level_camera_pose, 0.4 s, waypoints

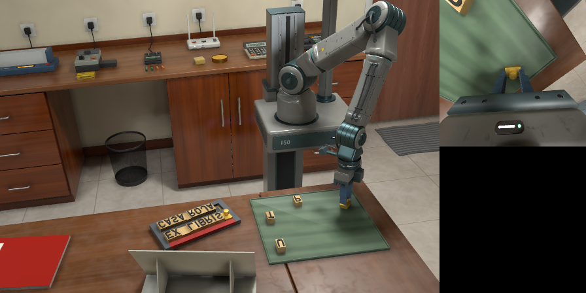R 354 888 1221, 1 100 0, 57 -1 82, 28. Base. Camera 928, -3 49 87, 100 5 0
R589722555501600500557499582028 B500500500

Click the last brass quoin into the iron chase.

R589723555501600500557499582028
